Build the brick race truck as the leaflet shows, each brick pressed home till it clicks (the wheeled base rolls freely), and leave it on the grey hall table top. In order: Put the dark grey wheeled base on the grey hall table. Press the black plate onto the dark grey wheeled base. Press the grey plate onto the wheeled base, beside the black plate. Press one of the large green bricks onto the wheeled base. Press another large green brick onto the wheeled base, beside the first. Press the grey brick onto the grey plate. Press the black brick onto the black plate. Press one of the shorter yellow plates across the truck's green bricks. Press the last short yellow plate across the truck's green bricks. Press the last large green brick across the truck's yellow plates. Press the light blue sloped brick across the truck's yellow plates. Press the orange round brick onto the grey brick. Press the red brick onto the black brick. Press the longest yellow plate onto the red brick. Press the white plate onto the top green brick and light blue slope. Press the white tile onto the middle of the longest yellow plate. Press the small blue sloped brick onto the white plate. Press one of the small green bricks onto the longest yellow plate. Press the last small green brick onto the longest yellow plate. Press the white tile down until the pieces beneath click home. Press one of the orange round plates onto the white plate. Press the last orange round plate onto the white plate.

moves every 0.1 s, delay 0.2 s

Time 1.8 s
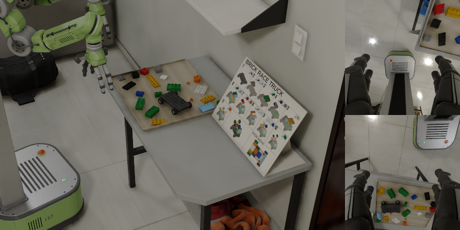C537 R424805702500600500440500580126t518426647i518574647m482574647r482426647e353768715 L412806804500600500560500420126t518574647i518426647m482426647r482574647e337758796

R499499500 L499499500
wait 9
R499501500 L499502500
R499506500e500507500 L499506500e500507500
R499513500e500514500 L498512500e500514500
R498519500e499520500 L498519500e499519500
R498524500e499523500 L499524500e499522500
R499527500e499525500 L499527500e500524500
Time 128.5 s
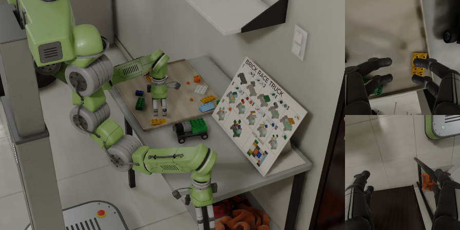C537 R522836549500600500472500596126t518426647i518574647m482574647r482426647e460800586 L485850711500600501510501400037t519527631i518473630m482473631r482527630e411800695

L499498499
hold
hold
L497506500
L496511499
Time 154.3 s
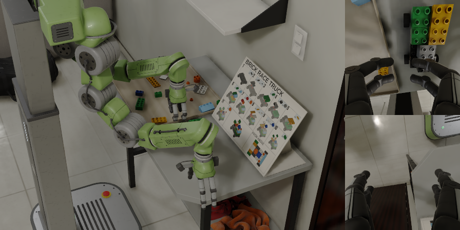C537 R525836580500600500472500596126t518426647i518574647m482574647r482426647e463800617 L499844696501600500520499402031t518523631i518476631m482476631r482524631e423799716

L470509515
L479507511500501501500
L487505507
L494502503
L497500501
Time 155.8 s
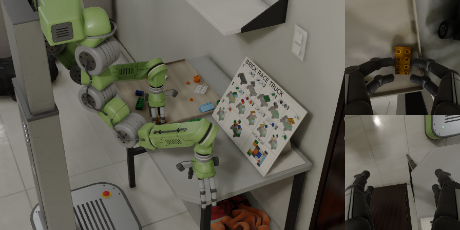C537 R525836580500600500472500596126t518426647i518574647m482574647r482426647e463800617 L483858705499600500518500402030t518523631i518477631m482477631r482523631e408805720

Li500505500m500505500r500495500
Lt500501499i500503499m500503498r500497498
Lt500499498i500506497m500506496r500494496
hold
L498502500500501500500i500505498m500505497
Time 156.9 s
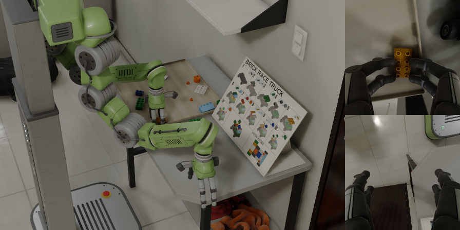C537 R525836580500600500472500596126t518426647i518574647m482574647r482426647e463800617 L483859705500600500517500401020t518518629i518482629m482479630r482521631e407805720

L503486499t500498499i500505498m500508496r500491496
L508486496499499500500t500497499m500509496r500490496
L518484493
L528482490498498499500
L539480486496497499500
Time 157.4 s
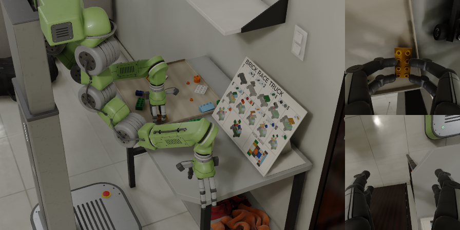C537 R525836580500600500472500596126t518426647i518574647m482574647r482426647e463800617 L485852704500600499518499402020t518518630i518482629m482479630r482521631e412802719

L546481483495496499500r500490495
L550485481496497498500
L549490481496497498500
L541494484496497498500
L532497488496497498500
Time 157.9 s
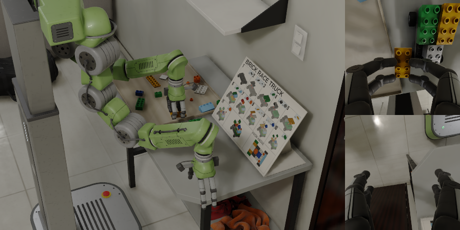C537 R525836580500600500472500596126t518426647i518574647m482574647r482426647e463800617 L509844695502600493523493403020t518518630i518482629m482479630r482521631e436795714

L521499492
L512500496
L504500498499500499500
hold
hold
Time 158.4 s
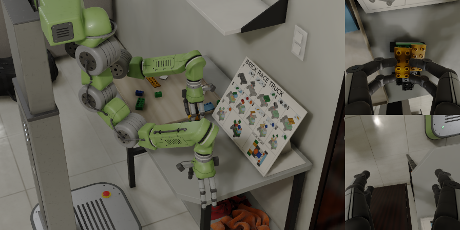C537 R525836580500600500472500596126t518426647i518574647m482574647r482426647e463800617 L522843690503599489526489404020t518518630i518482629m482479630r482521631e445792712

L499500501
L499500501500500499500
L499503500500499497500t500498499
L498506500500499495500
L498505501
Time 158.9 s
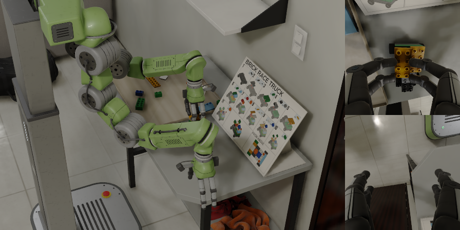C537 R525836580500600500472500596126t518426647i518574647m482574647r482426647e463800617 L523843690505599489526488404020t518518630i518482629m482479630r482521631e444793712

L499503501
L499502500
L499502500
L499501500
L499501500
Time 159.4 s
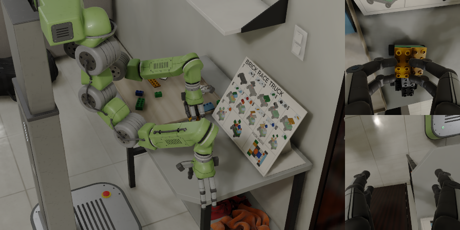C537 R525836580500600500472500596126t518426647i518574647m482574647r482426647e463800617 L522846690508599489526487404020t518518630i518482629m482479630r482521631e443794712

L498501500
L498502500
hold
hold
hold
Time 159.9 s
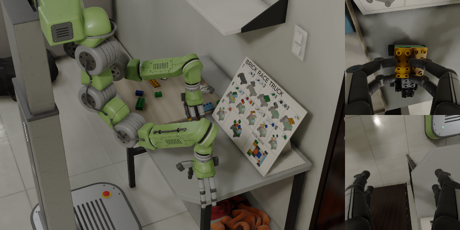C537 R525836580500600500472500596126t518426647i518574647m482574647r482426647e463800617 L522846690508599489526487404020t518518630i518482629m482480630r482521631e442794712

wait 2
Lt500499500i500502499m500504499r500495498
L499500500t500500499i500501500m500501500r500499500
Lt500501500i500499500m500499500r500501500
L499499500t500502500i500498500m500498500r500502500
Lt500503500i500497500m500497500r500503500
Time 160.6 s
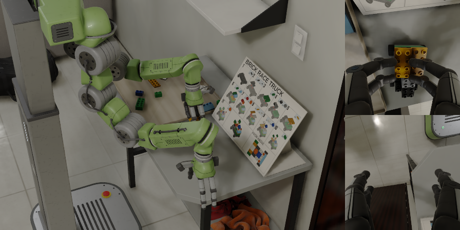C537 R525836580500600500472500596126t518426647i518574647m482574647r482426647e463800617 L523846690508599489526487404020t518519629i518482629m482479630r482521631e443794712

L499498501t500504500i500496500m500496500r500504500
Lt500506501i500494501m500496500r500504500
L499498501i500494501
L498498500
L499498500
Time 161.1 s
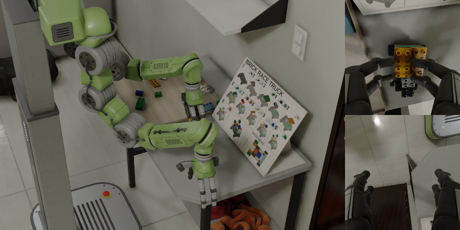C537 R525836580500600500472500596126t518426647i518574647m482574647r482426647e463800617 L523846690508599489526487404034t518525630i518475630m482474631r482526631e443794712

hold
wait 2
L498498501
L498496501t500495500i500502500m500503500r500497499
L499495500t500490500i500508500m500508500r500491499
L500495500t500488500i500512501m500512500r500488500
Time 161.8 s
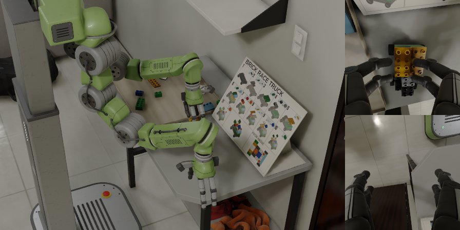C537 R525836580500600500472500596126t518426647i518574647m482574647r482426647e463800617 L522845690508599489526487404035t518525631i518474630m482474631r482526631e442794712

L500496500501500500500t500494500i500508500m500508500r500492500
L500498501502500501500t500500498i500505497m500505497r500495497
L501500501503500502500t500505500i500502500m500502500r500498500
L502500501503500503500t500500501i500503500m500503500r500497500
L502500500503500502500t500497501i500502502
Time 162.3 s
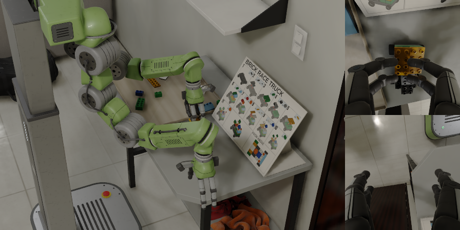C537 R525836580500600500472500596126t518426647i518574647m482574647r482426647e463800617 L523844690506599491526490404016t518517630i518485629m482485629r482515629e444793712

L501500500503500502500t500495501
L501500500503500502500t500495497i500508496m500508496r500492496
L501500501503501502500t500498500i500501500m500500501r500500501
L501500501503501502500m500499501r500501501
L501500500503500502500
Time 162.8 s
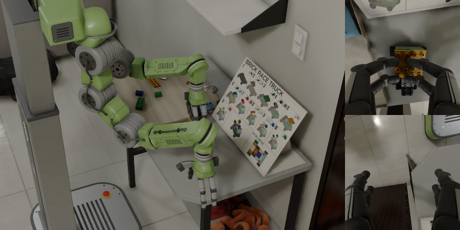C537 R525836580500600500472500596126t518426647i518574647m482574647r482426647e463800617 L524844690502600497526497404006t518513629i518490629m482491628r482509629e448790710

L501500500
L499501501501500500500
L499502501
L499504500
L498507500
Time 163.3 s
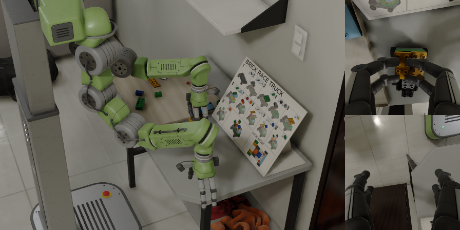C537 R525836580500600500472500596126t518426647i518574647m482574647r482426647e463800617 L525845690500600500526500403009t518513631i518488631m482487630r482513631e450788709

L497511501
L496514502r500501501
L495517502t500501501i500499501
L495517502m500499502r500502502
L495518502t500502502
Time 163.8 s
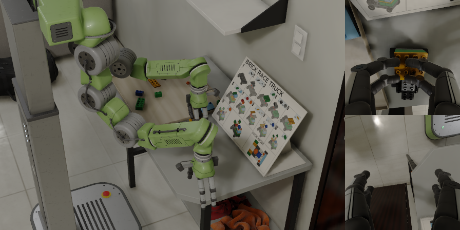C537 R524836580500600500472500596126t518426647i518574647m482574647r482426647e463800617 L525847690502600500526500403008t518512629i518488629m482488629r482512629e450789709

L495518502i500498503m500499504
Lt500500501i500500501m500500502r500500502
L495512501t500498500i500504499m500503500r500497500
L496506501t500497499i500506498m500505499r500495499
L497498501r500495499
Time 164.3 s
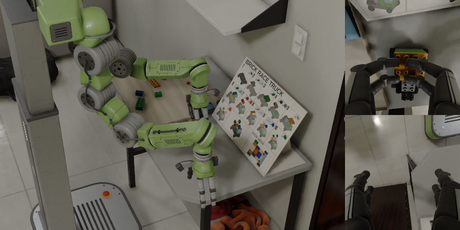C537 R524836580500600500472500596126t518426647i518574647m482574647r482426647e463800617 L525847690501600500526500403007t518511628i518488628m482488628r482511628e450789709

L498490501i500503500
L499486501t500500501i500500501m500500501r500500501
L498488500t500504503i500494504m500495504r500506504
L498494501i500494503m500495503r500506503
hold
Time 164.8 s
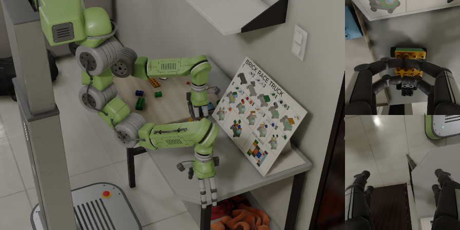C537 R525836580500600500472500596126t518426647i518574647m482574647r482426647e463800617 L525843690500600500526500403001t518510629i518492628m482491628r482508628e450788709

hold
L499499500
hold
hold
L494498504500498500500t500505500i500495500m500495500r500505500
L489497508500495500500t500511501i500489500m500489500r500511500
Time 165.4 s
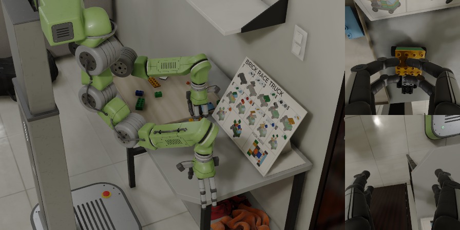C537 R525836580500600500472500596126t518426647i518574647m482574647r482426647e463800617 L525843690500600500526500403010t518513631i518487630m482487630r482513631e450788709

L480498514500490500500t500513501i500486500m500487500r500513500
L471499520500485500500t500510501
L460501527500479500500i500494500m500494500r500506500
L452502533500474500500
L448504536500472501500t500500499
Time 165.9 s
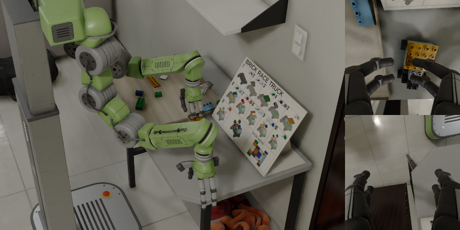C537 R525836580500600500472500596126t518426647i518574647m482574647r482426647e463800617 L515842697501600500543500410036t518526632i518474631m482475631r482525631e438794714

L448505537500472501500
L448507537500472501500
L448508537500472501500
L448510537500472502500
L449510536500473502500
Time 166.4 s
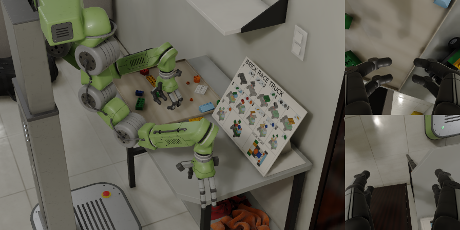C537 R525836580500600500472500596126t518426647i518574647m482574647r482426647e463800617 L488844716501600499581498442038t518527631i518473631m482473631r482527631e410802721

L455510530501476501500
L465508524501481501500
L476506516501487501500
L485504510500493501500
L493503505500497501500
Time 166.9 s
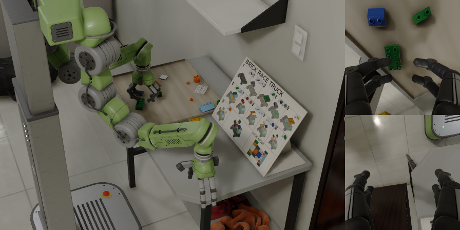C537 R525836580500600500472500596126t518426647i518574647m482574647r482426647e463800617 L466848731501600499598499480038t518527631i518473631m482473631r482527631e391805721

hold
hold
L499499500
L499500500
L499504499500499500500
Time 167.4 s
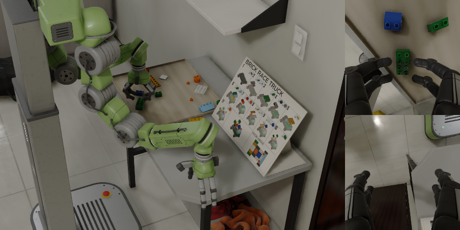C537 R525836580500600500472500596126t518426647i518574647m482574647r482426647e463800617 L464849733500600500599500485038t518527631i518473631m482473631r482527631e390805720

L500507498
L500510499
L499512500
L499510500
L499507500t500497500i500503500m500503500r500497500
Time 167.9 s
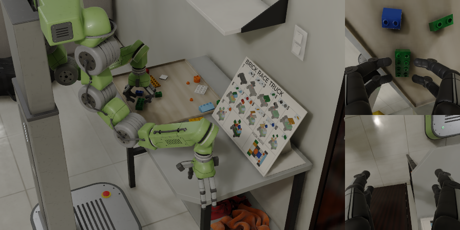C537 R525836580500600500472500596126t518426647i518574647m482574647r482426647e463800617 L464854732500600500599500486038t518527631i518473631m482473631r482527631e389806721

L498505500t500494500i500508500m500508500r500492500
L499503501i500510500m500510500r500490500
L499501501i500505500m500505500r500495500
Lt500501500i500501500m500501500r500499500
Lt500501499i500503498m500503498r500496498
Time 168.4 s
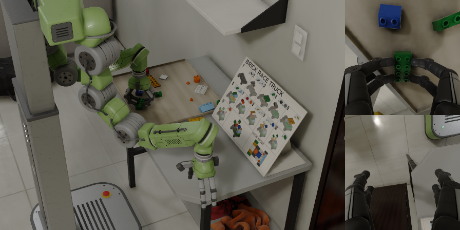C537 R525836580500600500472500596126t518426647i518574647m482574647r482426647e463800617 L464856732500600500599500486026t518522631i518479631m482479631r482521631e389807720

Lt500499498i500505497m500506497r500494497
hold
Lt500499499
Li500505498
Lt500498499i500506498m500506497r500493497
Lm500507497r500492497
Lt500497499i500507497m500508497r500491496
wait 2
L499497500
L499492500
L500485500
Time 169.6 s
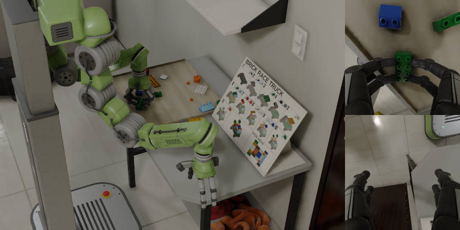C537 R525836580500600500472500596126t518426647i518574647m482574647r482426647e463800617 L464856732500600500599500486026t518522630i518481630m482480630r482521631e389807720

L500480500
L503481497501499500500
L508486493500498500500
L517488486500497500500
L526488479500495500500
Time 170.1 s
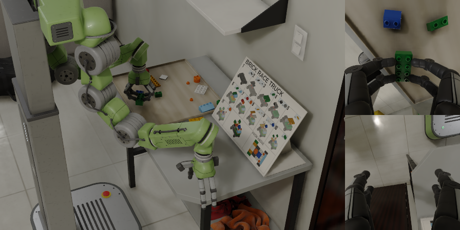C537 R525836580500600500472500596126t518426647i518574647m482574647r482426647e463800617 L465848731500600500599500487026t518522630i518481630m482480630r482521631e392804721

L536487470500492500500
L544487464499491500500
L547488461499491499500e548489493
L547490461500490499500e548488489
L547493461500490499500e549490486
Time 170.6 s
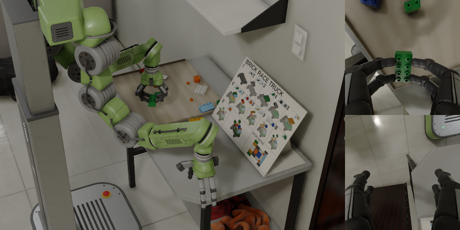C537 R525836580500600500472500596126t518426647i518574647m482574647r482426647e463800617 L483842717499600500600501499026t518522630i518481630m482480630r482521631e413801721

L547496461499490499500
L547497461499490499500
L546498462499491499500m500508496
L540499468499492498500
L531500475499493498500
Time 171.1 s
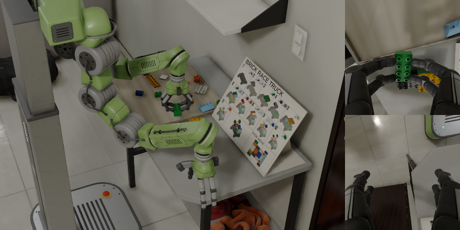C537 R525836580500600500472500596126t518426647i518574647m482574647r482426647e463800617 L509839696499600501599501517026t518522630i518481630m482480630r482521631e439795711

L520501483
L512501491499498499500
L504501497r500490496
L500500500500499499500
hold
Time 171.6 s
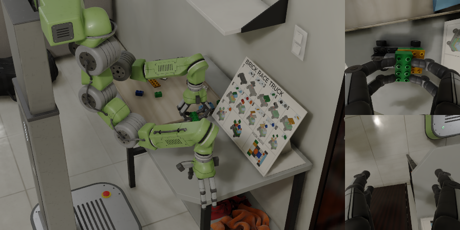C537 R525836580500600500472500596126t518426647i518574647m482574647r482426647e463800617 L522840685499600500597501525026t518522630i518481630m482480630r482521631e449790707

L499499501499500499500
hold
hold
L499501501500499499500
L498503501500498499500
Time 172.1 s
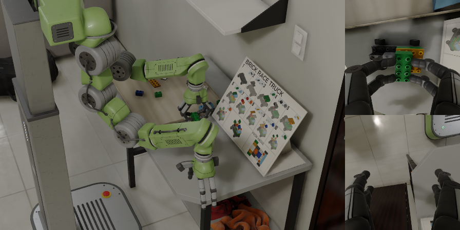C537 R525836580500600500472500596126t518426647i518574647m482574647r482426647e463800617 L522840685500600500597500526026t518522630i518481630m482480630r482521631e449791707

L498503500
L499502500
L499501500
L498502501
hold
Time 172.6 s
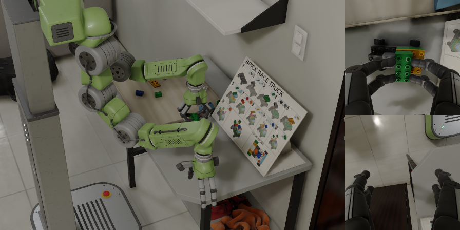C537 R525836580500600500472500596126t518426647i518574647m482574647r482426647e463800617 L522841685501600500596499528026t518522630i518481630m482480630r482521631e448792707

L499502501
L499503500
L498505501
L497510501
L496515501m500508497
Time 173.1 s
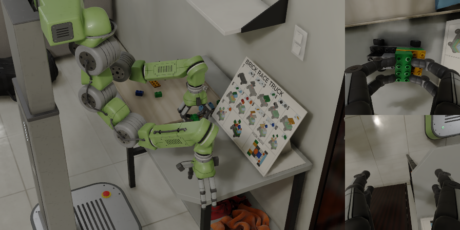C537 R525836580500600500472500596126t518426647i518574647m482574647r482426647e463800617 L522842685501600500596499528026t518522630i518481630m482480630r482521631e448792707

L495517501r500490496
L496517501
L495517501
L495517501
hold
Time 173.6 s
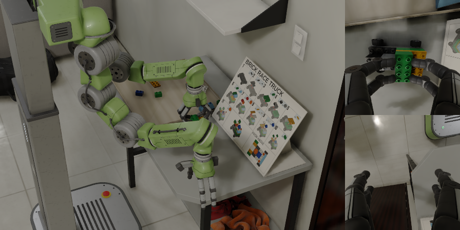C537 R524835580500600500472500596126t518426647i518574647m482574647r482426647e463800617 L522844685503600499596497528026t518523629i518481628m482480628r482522629e448793707

hold
hold
hold
L495512501t500497500i500505499m500506499r500492498
L496507501t500499500i500502500m500502500r500497500
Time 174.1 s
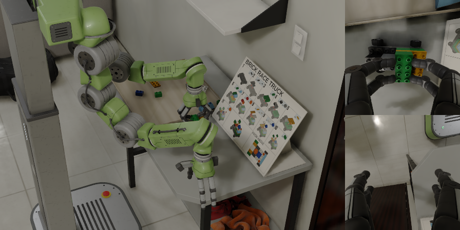C537 R524835580500600500472500596126t518426647i518574647m482574647r482426647e463800617 L522844685503600499596497527026t518523629i518481628m482480628r482522629e448793707

L497504501t500501500i500499500m500499500r500500501
L498501501t500502500r500501500
L498500500t500503500i500498500m500498500r500502500
Li500498500m500497500r500503500
Li500498500r500503500
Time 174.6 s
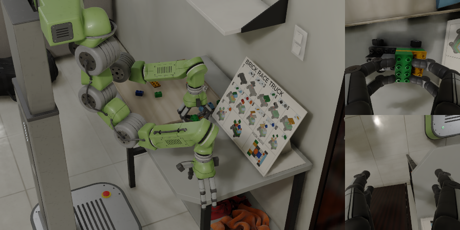C537 R525836580500600500472500596126t518426647i518574647m482574647r482426647e463800617 L522844685501600499596499527028t518524629i518480628m482479628r482522629e448793707

L498499501i500497501m500497501
Lt500501501i500497501m500497501r500501501
L499498501i500497502m500497502r500501501
Lt500500501i500497501
L499499500t500500501i500498501
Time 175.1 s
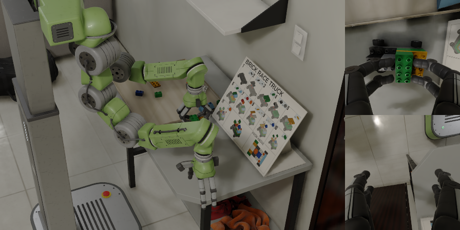C537 R525836580500600500472500596126t518426647i518574647m482574647r482426647e463800617 L522844685501600500596499527034t518526629i518476629m482475629r482526629e448793707

hold
Li500499501
hold
L499497501
L499494501
L499490500
L499487501t500502500i500497500m500497500r500503501
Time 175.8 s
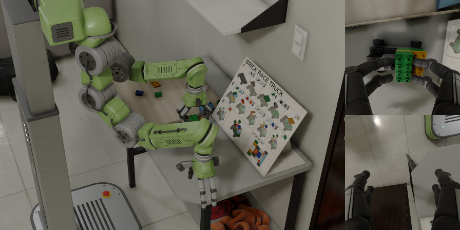C537 R525836580500600500472500596126t518426647i518574647m482574647r482426647e463800617 L522843685501600500596499528037t518527630i518474631m482474630r482526630e448792707

L499484504500499500500t500504500i500495500m500495500r500505501
L501482509500498500500
L504482517500496500500r500503500
L506485525500495500500
L509494534500493501500
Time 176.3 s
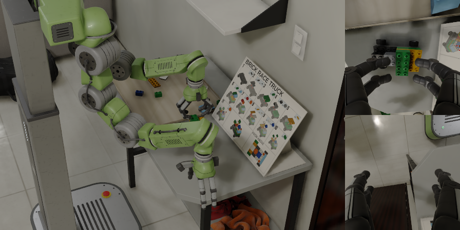C537 R525836580500600500472500596126t518426647i518574647m482574647r482426647e463800617 L523834689501600500595499531045t518530630i518469631m482470630r482530631e449789708

L511505542500491501500
L512517545501490500500
L511526544501490500500
L510528538500491500500
L507527530500493499500
